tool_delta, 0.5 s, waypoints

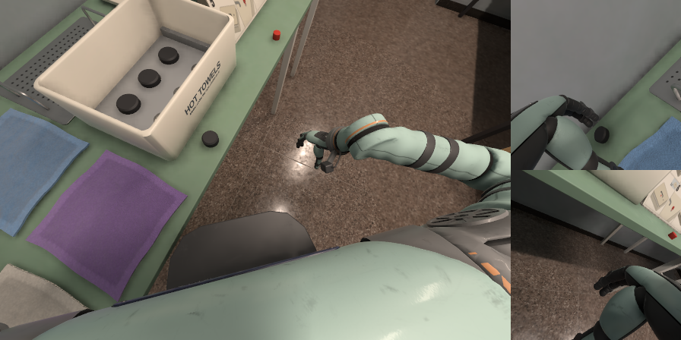R 184 486 210, 4 98 -19, -46 19 87, 73, tips 12 -3 104, 18 82 105, 3 82 106. L -660 304 214, 0 100 0, 92 0 -39, 67, tips 13 0 105, 18 -79 106, 4 -79 105. Base. Camera 1237, 5 95 31, 100 -6 0

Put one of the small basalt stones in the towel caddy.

R500499500500500500501t500500500i500501500m500500500 L456414541500499487501t500500500i500500500m500500500 B500500500
